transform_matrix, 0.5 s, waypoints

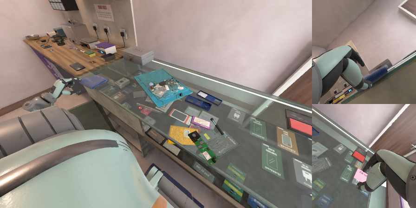R 429 -330 213, -2 0 -100, 100 0 -2, 21, tips 15 21 125, 15 72 126, 6 43 74, -10 41 66. L 242 740 38, 90 7 -43, -43 1 -90, 32, tips 15 -14 125, 15 -79 125, 6 -43 74, -10 -40 66. Camera 111 49 413, 55 42 -72, 60 -80 -1
right matrix: 0.000 1.000 -0.015 0.429 1.000 0.000 0.001 -0.330 0.001 -0.015 -1.000 0.213; gripper: 0.021; thumb: 0.015 0.021 0.125; index: 0.015 0.072 0.126; middle: 0.006 0.043 0.074; ring: -0.010 0.041 0.066
left matrix: 0.055 -0.431 0.901 0.242 -0.998 0.013 0.068 0.740 -0.041 -0.902 -0.429 0.038; gripper: 0.032; thumb: 0.015 -0.014 0.125; index: 0.015 -0.079 0.125; middle: 0.006 -0.043 0.074; ring: -0.010 -0.040 0.066

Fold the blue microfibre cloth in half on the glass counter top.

right matrix: 0.000 1.000 -0.016 0.429 1.000 0.000 0.001 -0.331 0.001 -0.016 -1.000 0.214; ring: -0.010 0.040 0.065
left matrix: 0.063 -0.278 0.959 0.242 -0.998 0.005 0.067 0.740 -0.024 -0.961 -0.277 0.026; thumb: 0.015 -0.015 0.125; ring: -0.009 -0.040 0.066
